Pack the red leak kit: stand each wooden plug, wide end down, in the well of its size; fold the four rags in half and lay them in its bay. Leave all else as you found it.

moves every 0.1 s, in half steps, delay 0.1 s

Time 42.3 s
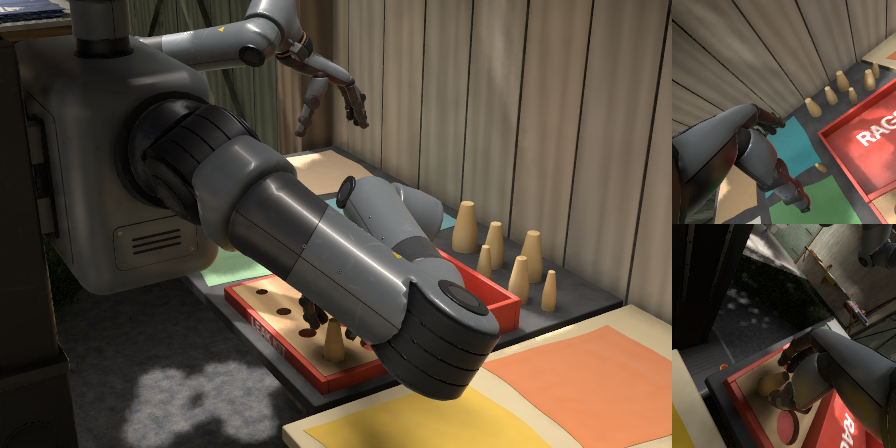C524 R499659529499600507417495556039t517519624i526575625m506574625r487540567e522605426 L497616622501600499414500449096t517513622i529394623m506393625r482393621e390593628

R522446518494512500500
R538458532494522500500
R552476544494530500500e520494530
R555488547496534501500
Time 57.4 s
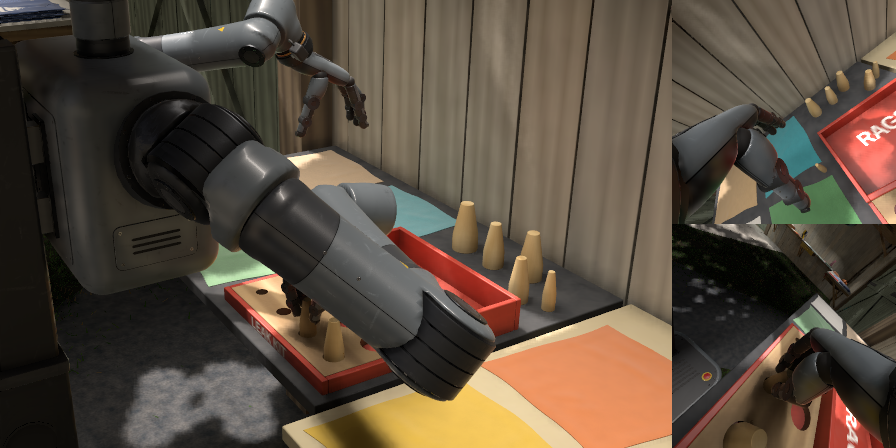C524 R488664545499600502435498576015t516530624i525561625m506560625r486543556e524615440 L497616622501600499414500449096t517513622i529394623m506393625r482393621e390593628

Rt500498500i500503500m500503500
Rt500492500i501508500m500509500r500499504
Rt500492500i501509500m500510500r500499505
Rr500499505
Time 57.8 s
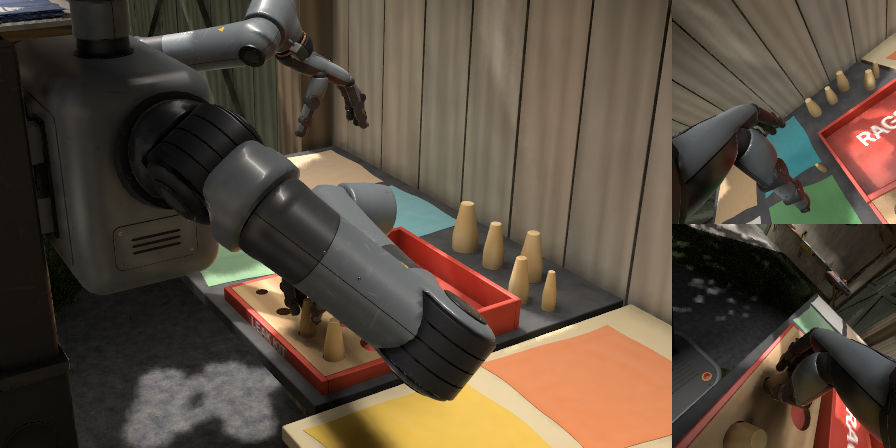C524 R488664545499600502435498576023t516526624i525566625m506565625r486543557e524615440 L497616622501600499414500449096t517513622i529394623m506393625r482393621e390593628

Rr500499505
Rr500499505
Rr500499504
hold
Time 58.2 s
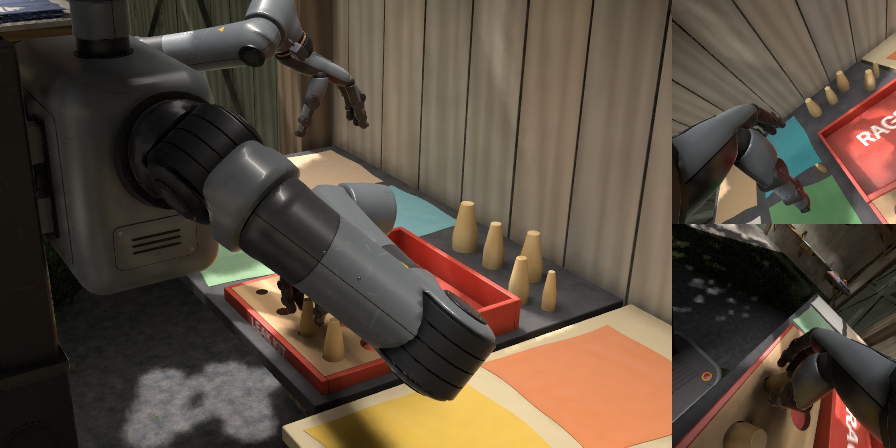C524 R488664545499600502435498576036t516521624i526573625m506573625r487541564e524615440 L497616622501600499414500449096t517513622i529394623m506393625r482393621e390593628

hold
Rr500500501
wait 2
R500494500
R500484500
R500470500
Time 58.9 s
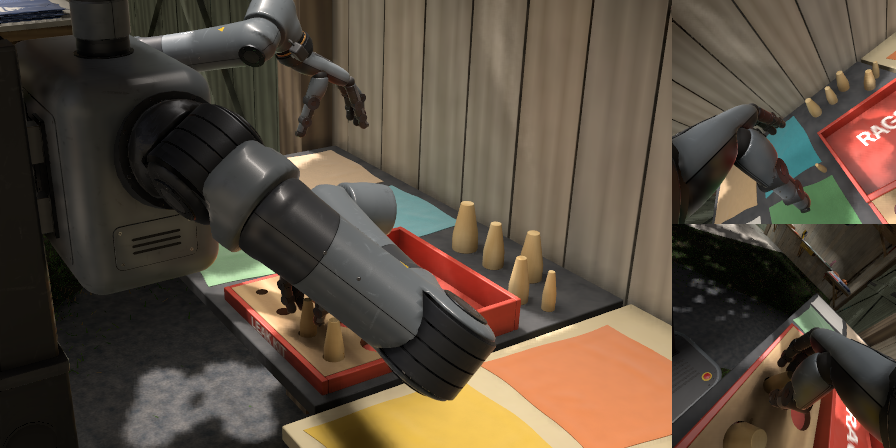C524 R488664545499600502435498576037t516520624i526573625m506573625r487540567e524615440 L497616622501600499414500449096t517513622i529394623m506393625r482393621e390593628

R503458500499500499500
R513446505496504498500
R525442509496510498500
R549456520499520499500
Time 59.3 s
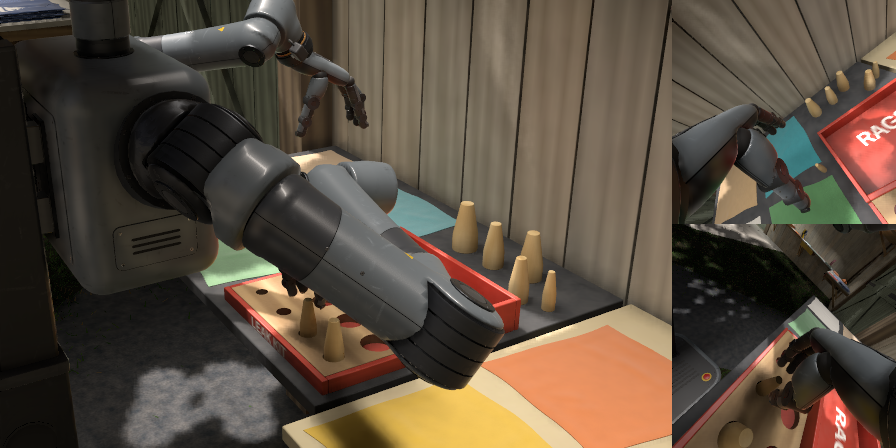C524 R489655546500600501436499577037t516520624i526573625m506573625r487540567e527612442 L497616622501600499414500449096t517513622i529394623m506393625r482393621e390593628

R573476528500530500500e511480503
R582488530501534501500
R581492528500534500500
R578494525500536500500
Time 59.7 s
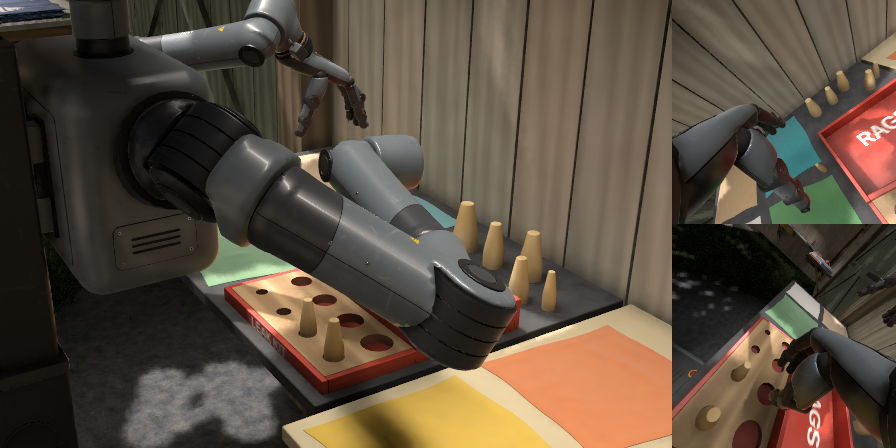C524 R503648551500600500452500588037t516520624i526573625m506573625r487540567e529607442 L497616622501600499414500449096t517513622i529394623m506393625r482393621e390593628

R577496524500536500500
R577498521501534499500
R576500520501534499500
R576502520500536500500
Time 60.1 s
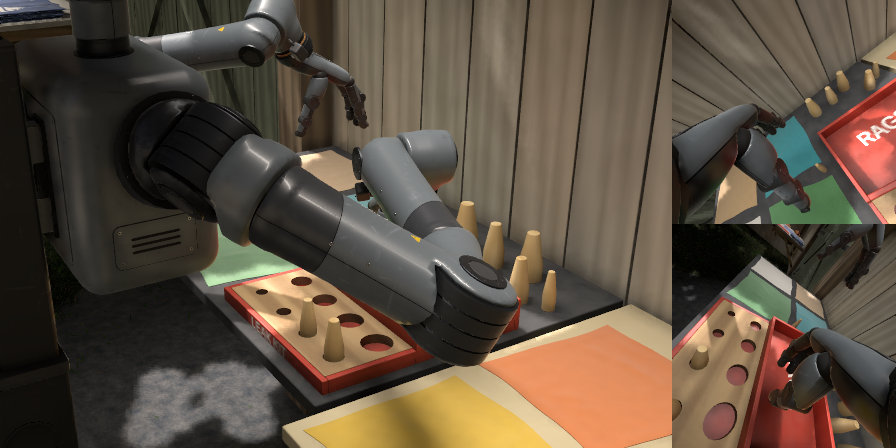C524 R520648556499600500476500597037t516520624i526573625m506573625r487540567e530607444 L497616622501600499414500449096t517513622i529394623m506393625r482393621e390593628

R576500520500536500500
R576500520500534497500
R576500520500534497500
R574502518501536499500
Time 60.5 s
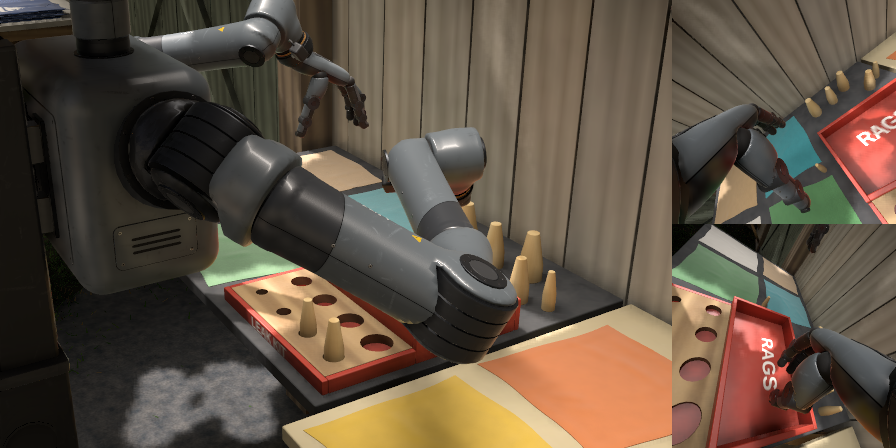C524 R537648561499600500503500600037t516520624i526573625m506573625r487540567e530608447 L497616622501600499414500449096t517513622i529394623m506393625r482393621e390593628

R574502518501536499500
R576500520500534500500
R576500520500534500500
R576500520501536499500
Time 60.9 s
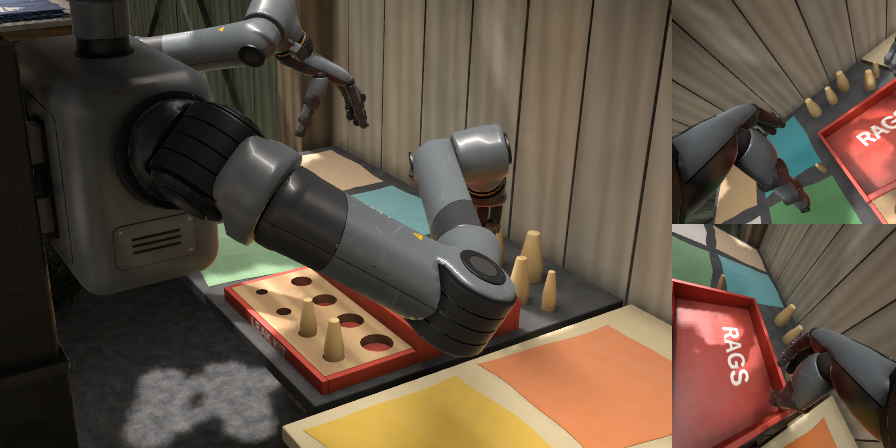C524 R553648565499600500528500596037t516520624i526573625m506573625r487540567e531609453 L497616622501600499414500449096t517513622i529394623m506393625r482393621e390593628

R574500521500536497500
R574500521499534499500
R574504521501534499500
R571516521501530499500
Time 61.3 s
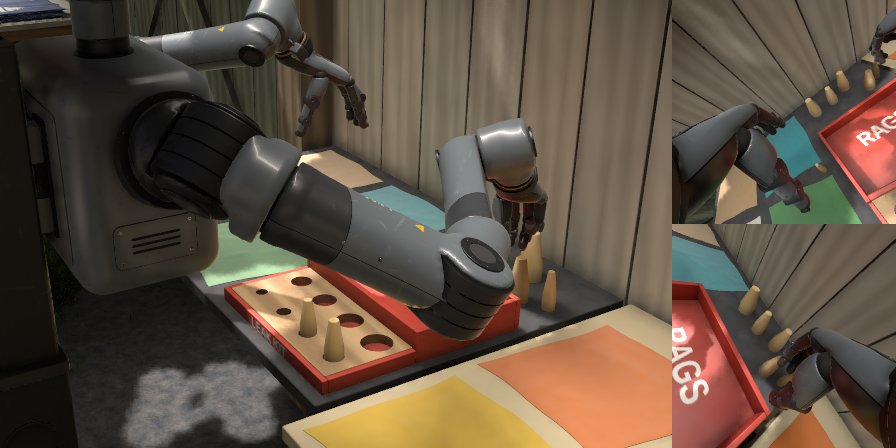C524 R570648569499600500553501585037t516520624i526573625m506573625r487540567e532610462 L497616622501600499414500449096t517513622i529394623m506393625r482393621e390593628

R564526519501524499500
R550532516500518497500
R535532514499510499500
R521526511499504499500
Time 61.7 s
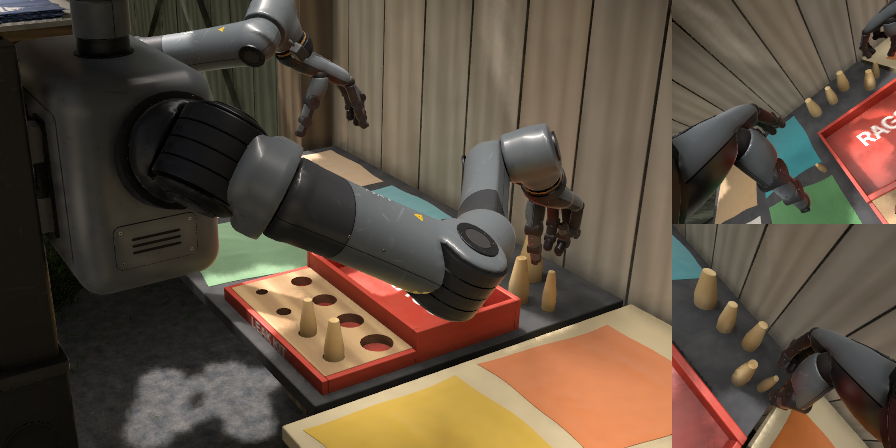C524 R583653573499600500568500574037t516520624i526573625m506573625r487540567e532610471 L497616622501600499414500449096t517513622i529394623m506393625r482393621e390593628

R511516506501502499500
R504508502501502499500
hold
R500500500
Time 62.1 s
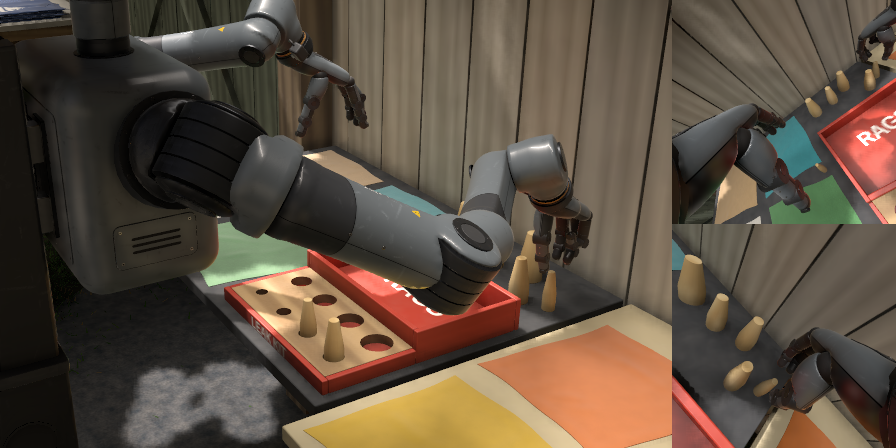C524 R587657575500600500570500572037t516520624i526573625m506573625r487540567e531610475 L497616622501600499414500449096t517513622i529394623m506393625r482393621e390593628

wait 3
R500502500
R500506500
R500514500
R500522500
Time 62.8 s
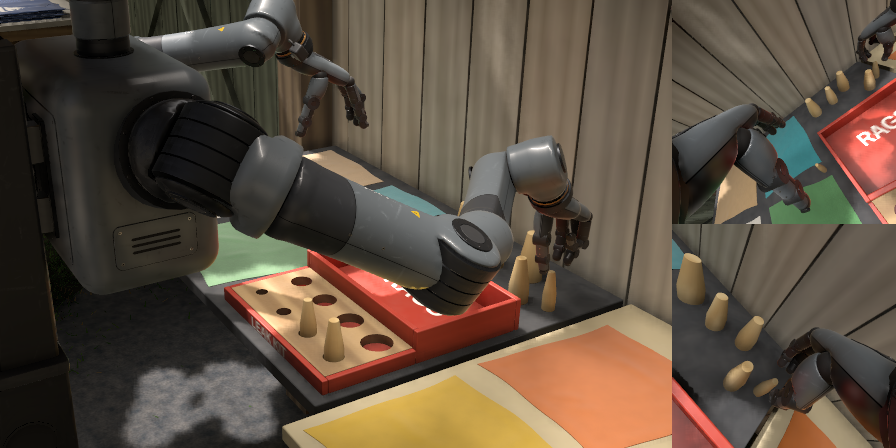C524 R587657575500600500570500572037t516520624i526573625m506573625r487540567e531611475 L497616622501600499414500449096t517513622i529394623m506393625r482393621e390593628

R500528500
R500530500e499504501
R497528500
R500524500
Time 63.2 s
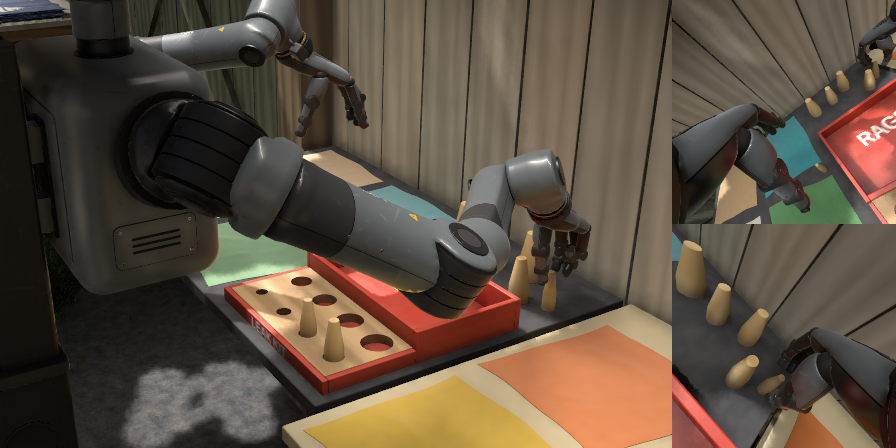C524 R587663575500600500570500572037t516520624i526573625m506573625r487540567e530612476 L497616622501600499414500449096t517513622i529394623m506393625r482393621e390593628

R500518500
R499510501
hold
hold
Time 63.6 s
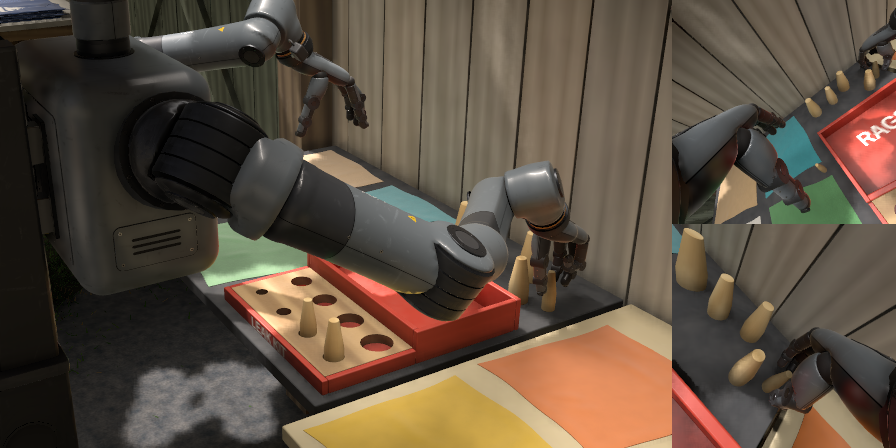C524 R587667575500600500570500572037t516520624i526573625m506573625r487540567e529613476 L497616622501600499414500449096t517513622i529394623m506393625r482393621e390593628

hold
Rt500506500i499494500m500494500
hold
Rt500506499i499494499m500493499
Rt500505499i499493499m500493499
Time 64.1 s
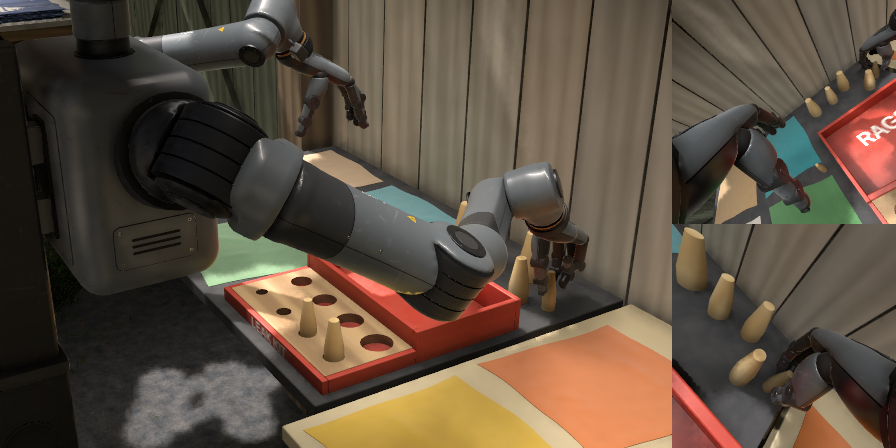C524 R587667575500600500570500572026t516525624i525568625m506568625r487540567e529613476 L497616622501600499414500449096t517513622i529394623m506393625r482393621e390593628

Rt500504500m500494500
Ri500496500m500495500
Rt500503500i500497500m500495500
Rt500505500i500497501m500494500
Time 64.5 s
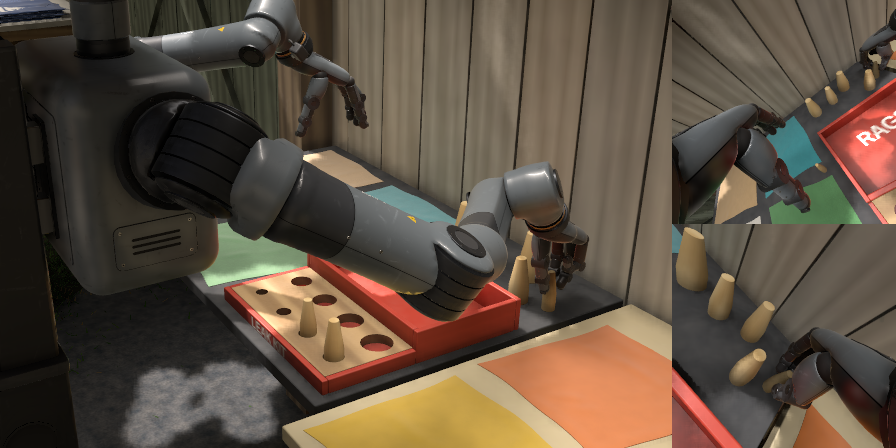C524 R587667575500600500570500572016t517529624i525562624m506561625r487540567e529613476 L497616622501600499414500449096t517513622i529394623m506393625r482393621e390593628

Rt500505500i500496500m500495500
Rt501500500i500495500m500500499
Rt501504498i500498499m500498498r500500499
Rt501509498i500498499m500496498r500500497
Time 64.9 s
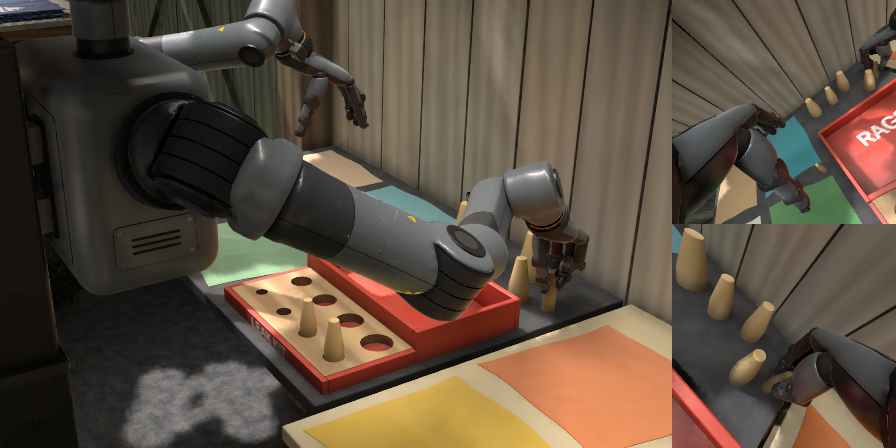C524 R587667575500600500570500572012t517530624i525559625m506558625r487540567e529613476 L497616622501600499414500449096t517513622i529394623m506393625r482393621e390593628

Rt501510498
Rt500508498i500497499r500500497
Rr500500497
Rr500500497
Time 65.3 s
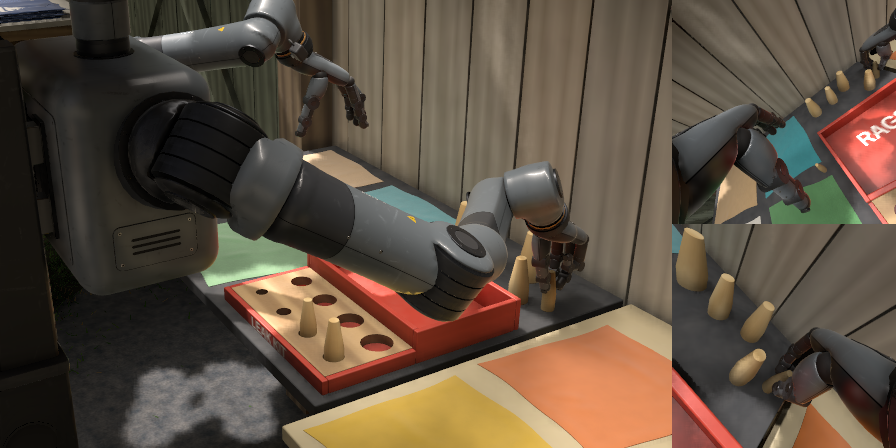C524 R587667575500600500570500572010t517532624i525560625m506558625r487540563e529613476 L497616622501600499414500449096t517513622i529394623m506393625r482393621e390593628

Rr500500497
hold
Rr500501497
R500498500
R500492500
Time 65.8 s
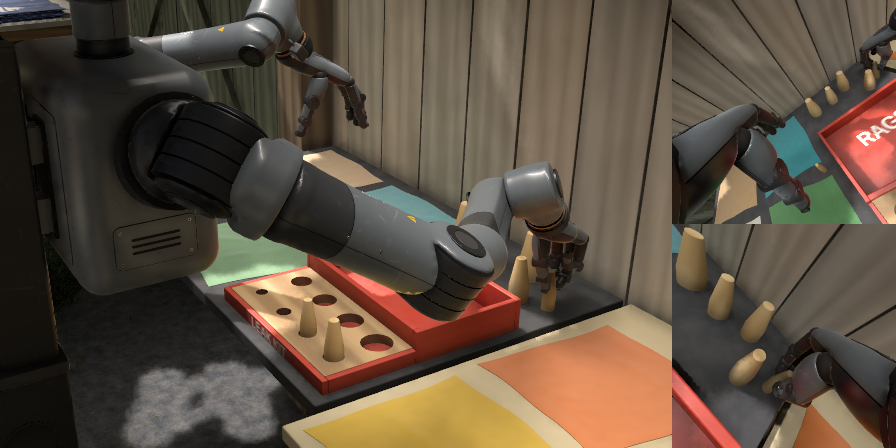C524 R587667575500600500570500572010t517532623i525560625m506558625r487541559e529613476 L497616622501600499414500449096t517513622i529394623m506393625r482393621e390593628

R500478500r500501499
R500464500
R500448500
R500434500
